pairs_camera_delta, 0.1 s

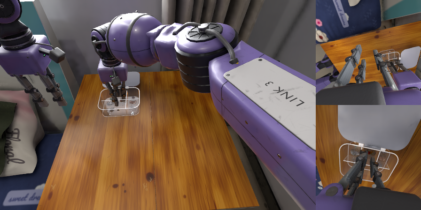R -153 -35 687, -1 67 74, 100 -5 5, 14. L -307 -29 500, 0 67 74, -7 -74 67, 32. Camera 1106, 0 -67 -74

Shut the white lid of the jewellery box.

R: position x=+2 y=-17 z=-18 rotation rx=+0.3 ry=+1.4 rz=+2.8 grip=+16 | L: position x=+0 y=+0 z=+0
